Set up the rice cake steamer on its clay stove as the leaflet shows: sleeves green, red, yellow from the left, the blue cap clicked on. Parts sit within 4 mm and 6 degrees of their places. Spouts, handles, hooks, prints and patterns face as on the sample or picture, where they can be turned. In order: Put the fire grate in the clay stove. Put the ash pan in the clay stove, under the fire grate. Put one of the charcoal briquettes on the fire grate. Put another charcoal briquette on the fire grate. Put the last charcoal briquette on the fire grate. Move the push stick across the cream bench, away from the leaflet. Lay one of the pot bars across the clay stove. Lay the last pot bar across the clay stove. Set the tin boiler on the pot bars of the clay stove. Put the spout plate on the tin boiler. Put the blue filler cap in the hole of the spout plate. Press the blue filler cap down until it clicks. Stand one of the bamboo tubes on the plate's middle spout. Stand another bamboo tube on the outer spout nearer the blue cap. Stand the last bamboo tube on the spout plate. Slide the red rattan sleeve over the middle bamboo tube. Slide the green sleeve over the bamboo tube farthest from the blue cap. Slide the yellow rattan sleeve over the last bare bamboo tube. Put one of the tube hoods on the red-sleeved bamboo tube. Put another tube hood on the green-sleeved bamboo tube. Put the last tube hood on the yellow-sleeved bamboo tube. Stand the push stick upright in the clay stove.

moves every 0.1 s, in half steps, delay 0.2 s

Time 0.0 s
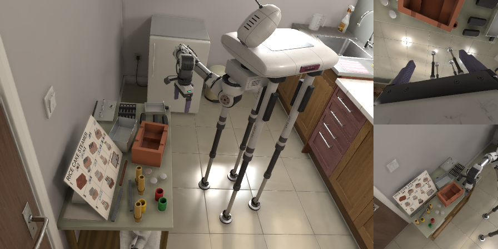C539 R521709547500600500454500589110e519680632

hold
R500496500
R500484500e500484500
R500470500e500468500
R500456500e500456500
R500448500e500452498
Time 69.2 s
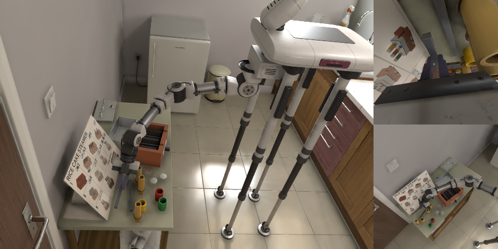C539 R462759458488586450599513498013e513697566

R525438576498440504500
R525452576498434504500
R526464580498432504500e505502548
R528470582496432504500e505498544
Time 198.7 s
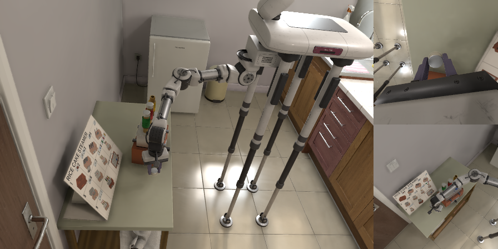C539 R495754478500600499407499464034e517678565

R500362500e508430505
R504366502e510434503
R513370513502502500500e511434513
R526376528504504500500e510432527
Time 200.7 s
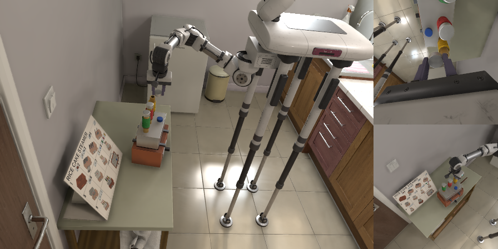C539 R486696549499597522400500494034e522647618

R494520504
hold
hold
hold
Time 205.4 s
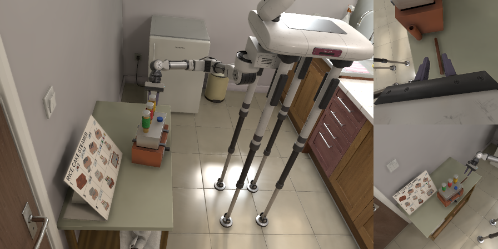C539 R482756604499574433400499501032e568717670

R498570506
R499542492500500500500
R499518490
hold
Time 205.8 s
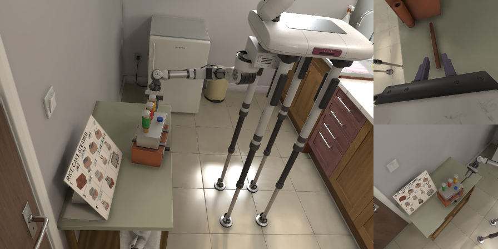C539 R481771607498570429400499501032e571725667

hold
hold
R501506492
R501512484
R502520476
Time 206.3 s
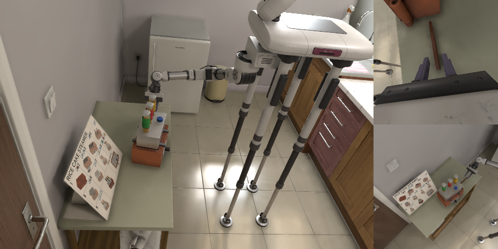C539 R481773605498571429400499501032e570726666

R500524476
R500522478
R499516484500500500478
R501508492
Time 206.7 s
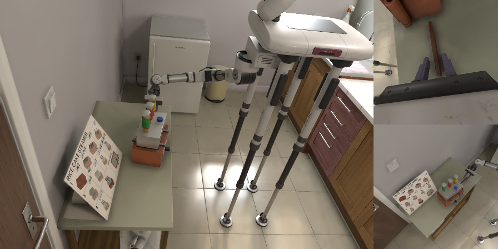C539 R481776601498571429400499501032e570729664

hold
hold
hold
hold
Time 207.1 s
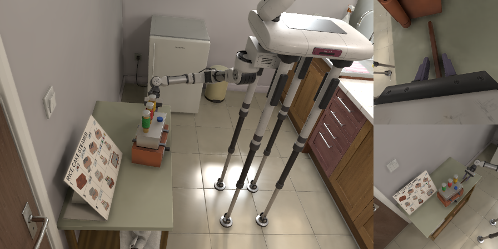C539 R481778600498571429400499501022e569729664

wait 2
R500498500500500500497
R500488500500502498497
R498472500504504498497e499480514
R498454500514516499497e506464526
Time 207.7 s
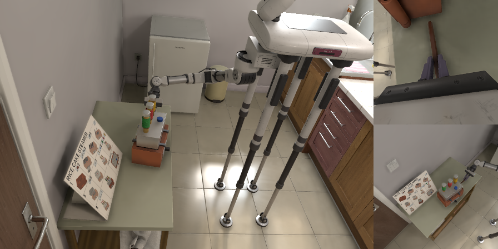C539 R481776600498571429400500502013e569729664

R496444502524530498497e510450535
R496444502534546494497
R498452502543556489497
R500458500545560483497
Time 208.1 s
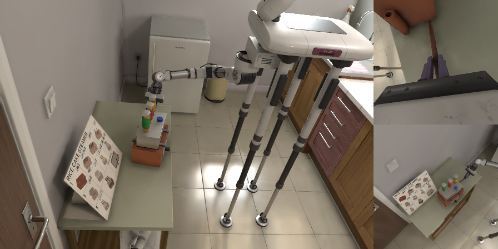C539 R481767600488581443402500521013e570719670

R502462500544562479497
R506464500542562473497
R508464499540564469497e414420470
R510462495537564464497e409428456
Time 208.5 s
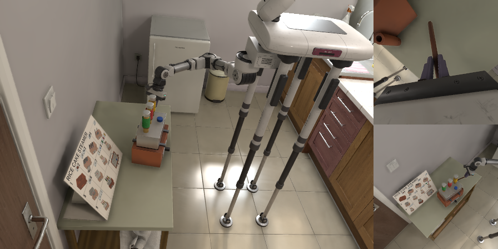C539 R481759600484596478420500560013e560703671

R515462493531564460497e415440448
R517462489525564458497
R517462485521562455497
R519462479517562451497e438458442
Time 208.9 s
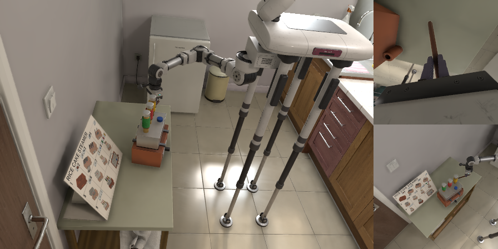C539 R484751599507600503454501589013e543690662

R522462475512562449497e447440448
R520460473505562450497
R518460469501562450497
R518462465496562450497
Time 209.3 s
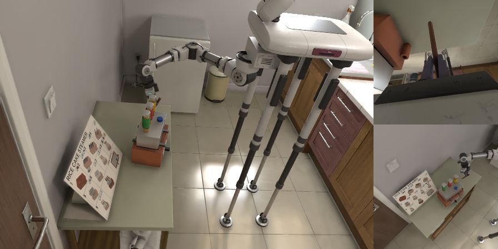C539 R488741593546589498503501600013e532682651

R515460461489562451497
R515458461483564453497e505482508
R513460457479562456497e517490521
R509458453475560460497e528526532
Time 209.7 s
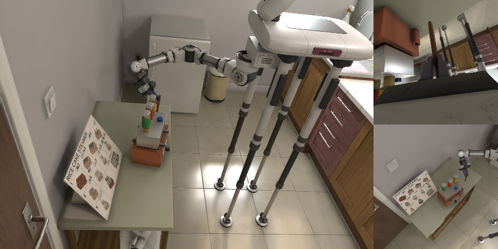C539 R491733585566567465546500589013e530685649

R510466449472554466497
R507490454476544474497
R507514460481532481497e529564520
R504530474489518489497e522566508
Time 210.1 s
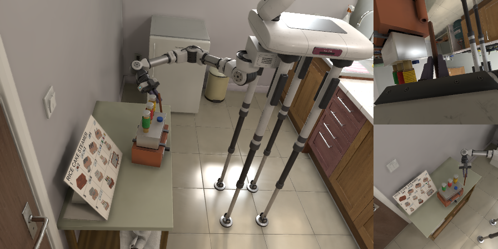C539 R493728576561546436572501569013e537692656

R501530490494508496497e512548501
R500520498498502500497e508522501
R500508500500500500505
hold
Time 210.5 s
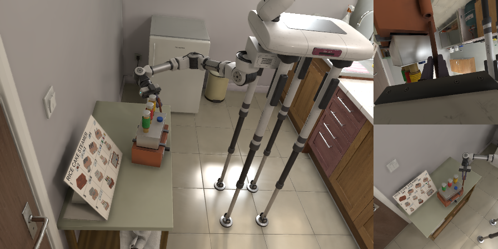C539 R493733573558539428578501563013e540702656

hold
R500508502500500502500
R500514504
R498516502
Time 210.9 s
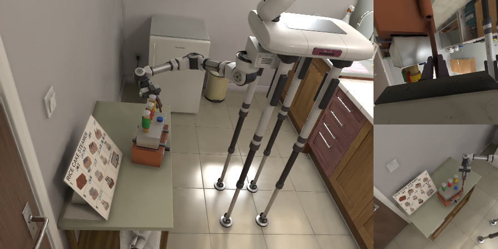C539 R493734573558539428578501563013e539702656

R498514502
R498510502
R498504502502502502500
R507500492511500511500
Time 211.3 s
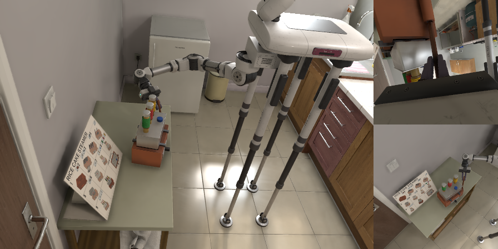C539 R493737574557539428578501563013e540703656

R515498481523500520500
R522498475530500524500
R522498473530500524500
R522502475527500522500e497444508
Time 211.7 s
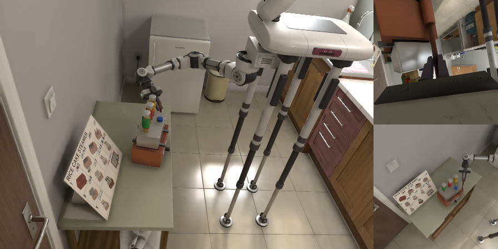C539 R495737570552554434578502563013e540697658

R518506477523500520500
R511506485515500513500
hold
hold
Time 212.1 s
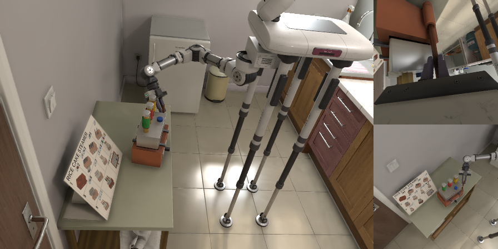C539 R499738566544571445578502563013e540688659

hold
hold
R500512500
R500524500
R500534500
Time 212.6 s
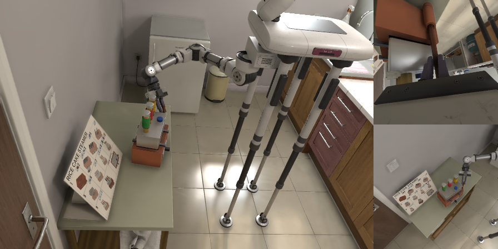C539 R499738566543571445578502563013e540688659

R500536500
R500536500
R500532500
R500522500
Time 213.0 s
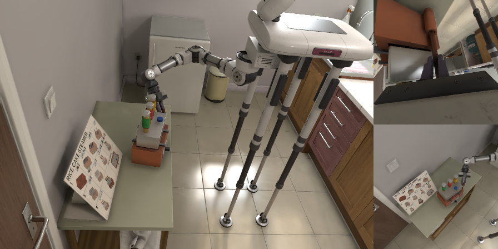C539 R499745566544571445577502563013e540692659

R500514500e500500500
R500508500
R500504500500500500512
hold
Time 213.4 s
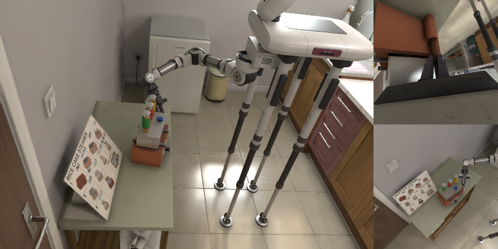C539 R499749566543571445578502563013e539693658

hold
hold
hold
hold
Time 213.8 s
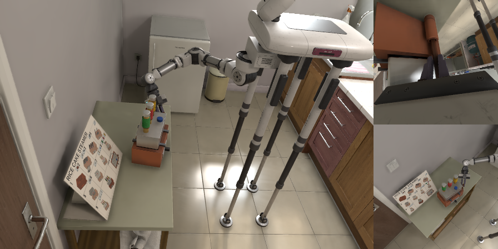C539 R499749566544571445578501563025e539693658

hold
hold
hold
hold
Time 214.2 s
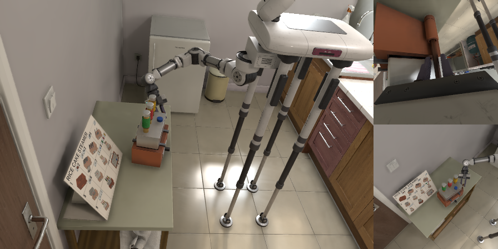C539 R499749566544571445578502563025e539693658

hold
hold
hold
hold
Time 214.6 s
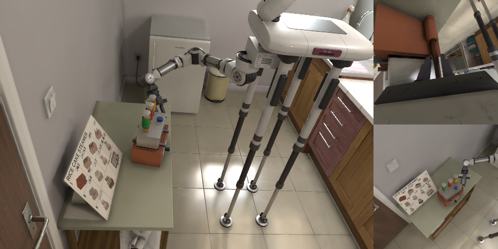C539 R499749566544571445578502563025e539693658

hold
hold
hold
hold
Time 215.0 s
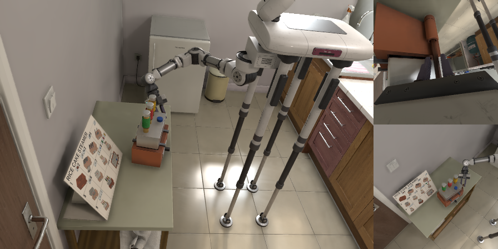C539 R499749566544571445578502563025e539693658

hold
hold
R500498502
R493490508
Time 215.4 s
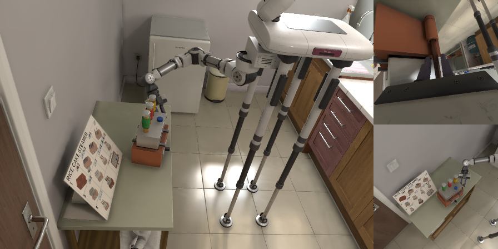C539 R499749566544571445578502563025e539693658

R487478517
R480460531
R481444537
R510438529e519466521
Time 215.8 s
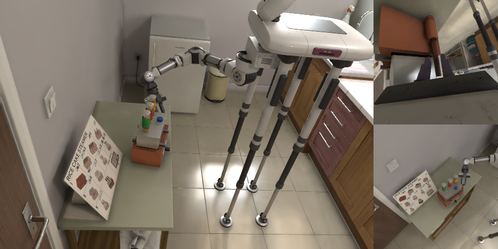C539 R497745569544571445577502563025e540691659

R549440511500500500520e536466535
R588438498e549462544
R605430493e559462548
R604430497500500498500
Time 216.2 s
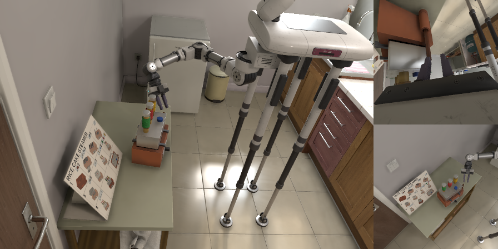C539 R505732572543571445578502563025e547684665

R588432500e552466534
R564452502e537472521
R540468501
R518484499
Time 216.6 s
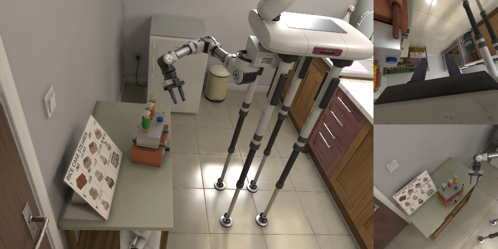C539 R523719572543571445578501563045e557677673

hold
R500500500
hold
hold
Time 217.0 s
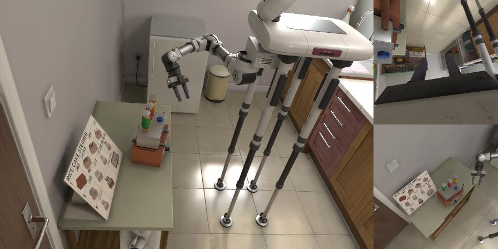C539 R526717572544571445578501563045e559676673

hold
hold
hold
hold
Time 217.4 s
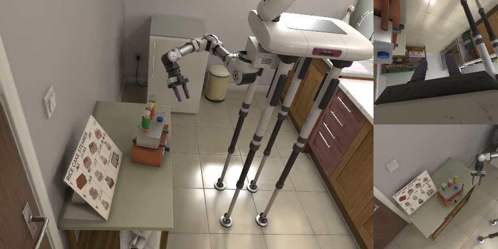C539 R526717572544571445578501563045e559676673

hold
hold
hold
hold
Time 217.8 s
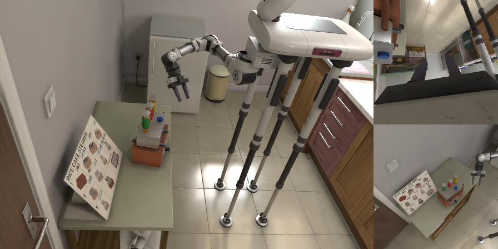C539 R526717572544571445578501563045e559676673

done
